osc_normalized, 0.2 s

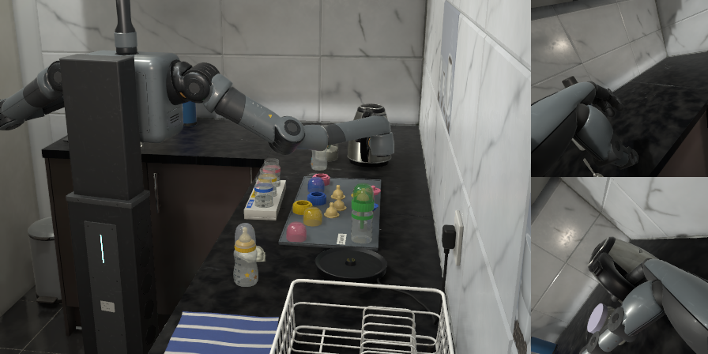R 555 -592 139, 48 87 -7, 86 -49 -15, 62, tips 33 -26 116, 25 59 125, 6 46 117, -14 58 121. L 504 189 197, 23 -38 -89, -91 24 -34, 68, tips 16 -4 123, 27 -88 125, 6 -89 125, -13 -40 67. Base. Camera -1670 -1007 727, 90 30 -32, 32 -95 -1

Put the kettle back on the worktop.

[-0.041, -0.097, -0.005, -0.036, -0.003, -0.067, -0.30, 0.000, 0.000, 0.000, -0.002, -0.010, 0.002, 0.000, 0.007, 0.003, 0.000, 0.009, -0.004, 0.000, 0.000, 0.000, 0.000, 0.000, 0.000, -0.42, 0.000, 0.000, 0.000, 0.000, 0.000, 0.000, 0.000, 0.000, 0.000, 0.000, 0.000, 0.000, 0.000, 0.000, 0.000]
